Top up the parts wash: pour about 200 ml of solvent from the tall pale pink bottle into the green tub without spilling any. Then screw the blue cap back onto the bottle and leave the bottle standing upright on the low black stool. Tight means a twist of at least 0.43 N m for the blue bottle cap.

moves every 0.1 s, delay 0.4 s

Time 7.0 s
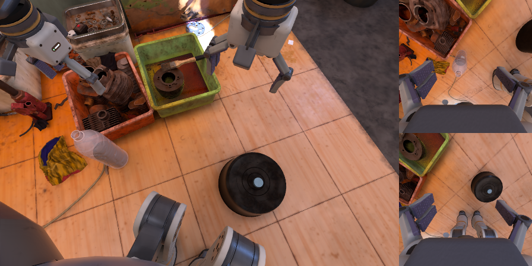C569 R522580312500600500591500458120e570505268 L429591318500600500591500458120e484497305

hold
R500503500e502506501 L500503500
R500511500e505518503 L500510500e502511503
R500520500499500500500e507528505 L500519500e502520506
R500526501e507534507 L500525500499500500500e502526508
R500529501e508535507 L500528500e502529508
R500525500e508531506 L500525501500500500500e503526507
R500522500e507528505 L500523500e502524506
R500521500e506526505 L500522500e501522506
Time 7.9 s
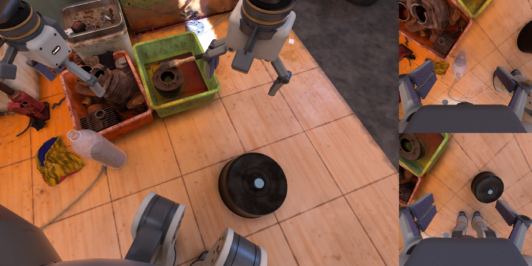C568 R521583312500600499591500458120e571508269 L428594317500600500591500458120e484499305

R500520500e505525504 L500521500e501520506
R500516500501500500500e504520503 L500516500e500516504
R500510499e503514502 L500510499e500509502
L500503500501500500500
hold
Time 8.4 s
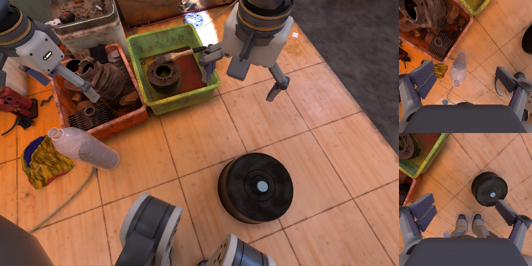C569 R520581306500600499590500457120e573510265 L427592312500600500590500457120e484498303

L500500500
hold
hold
R501505498500500500460 L506506500500499498500
R503511494500500500460 L513512500501499496500
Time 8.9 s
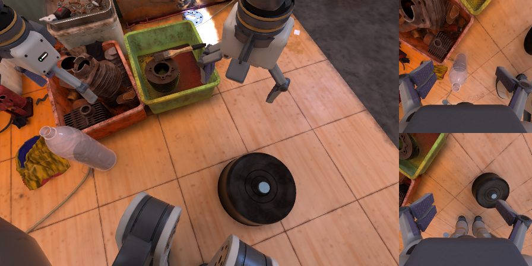C569 R519578306500600500591500457120e573509267 L426589312500600500591500458120e482495304

R507520489500500500460 L524523498504498493500
R510527484 L533532495506496490500
R513533480500500500460 L538538492507495488500
R514535477499500500460 L539540490507495486500
R515535475499500500470e509510495 L538542485508496485500e494540514
R516534474e517516490 L535542480509496484500e491550514
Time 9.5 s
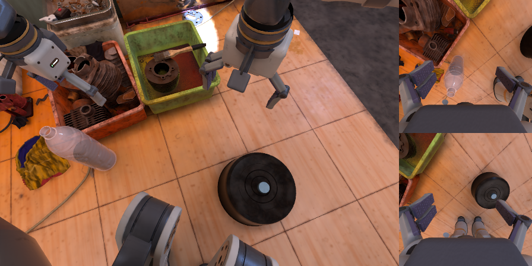C569 R520582304500600500590500457118e575511266 L431594312505600502591496459120e482497305

R516532474 L529541473511495484500e485561514
R517532473 L523539468512495484500e477571511
R516531472 L514536463513495485500e470580504
R518531471 L507534458513495486500
R518530471 L496529454514495487500
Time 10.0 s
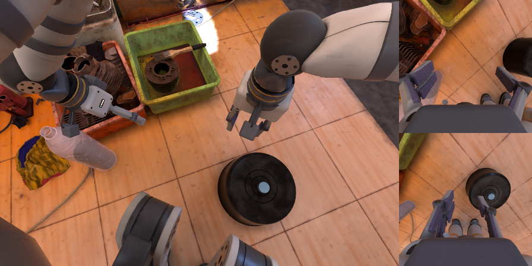C569 R527599292500600500591500458050e583518263 L449615306527595516591480464120e481513310

R518530471 L488525452515495489500e444584474
R519529472 L478520452515494492500e426570469
R520529472 L470516454515493494500e403553464
R520527474 L463512458516492497500e392535456
R519525478 L457508466516491500500e399520447
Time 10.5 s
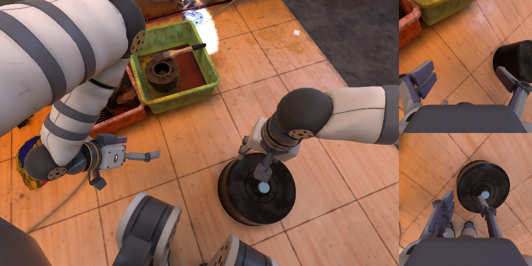C569 R536615278500600500591500457050e592527256 L456633287547580538587465466120e466552310

R515520486 L454504475516490503500e418507445
R511514493 L453502481515490505500e434499447
R506506499 L454501490514489507500e449494453
L456500498513488508500e461491460
L461499507512487509500e471490468
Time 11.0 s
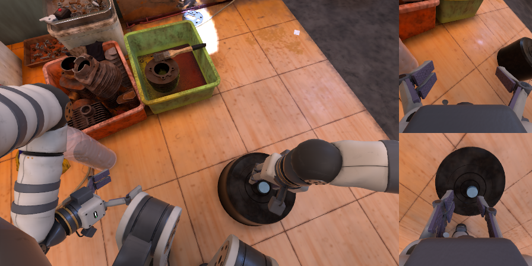C569 R545629265500600500591500457050e599534247 L442640266546562564589467468120e422576290

R500500500 L465499512512487509500e479491475
L468499517511487509500e485493481
L472499519510487509500e489494486
L480499516507490507500e493496491
L487500511505493505500e497498495
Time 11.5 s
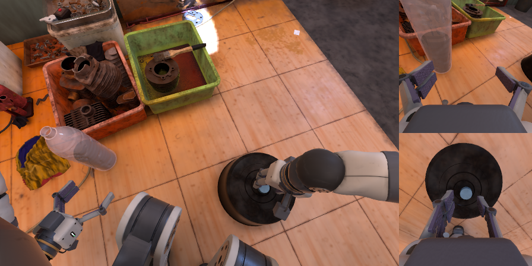C569 R548633264500600500591500457050e600536245 L420641262524547585597485481120e398574268

L494500505e499499498
hold
L500500500
hold
hold
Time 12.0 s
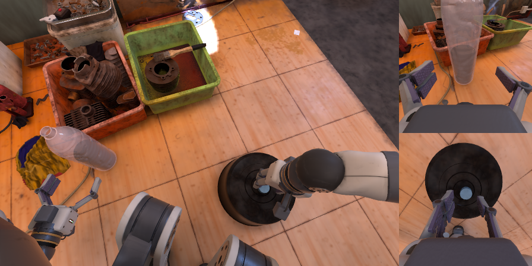C569 R548633264500600500591500458050e600536245 L408640270502535594600499498120e393572261

R500502500 L500501505
R500505499 L500502512e496496503
R500511499 L500504523e494492506
R500515499 L500506531e495491511
R500518499 L500507537500500500500e497492515
R500518498 L500506538
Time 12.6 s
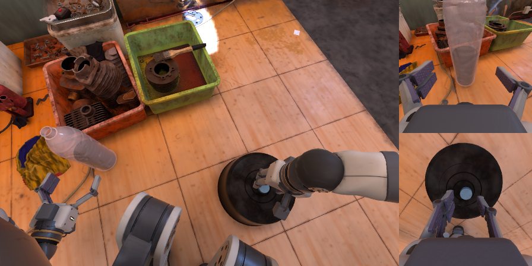C569 R548633264500600500591500457050e600536245 L407641271501535594600500499120e393572261

R501515499 L500504534
R501511500 L500503528
R500507500 L500502519
R500505500 L500501512
hold
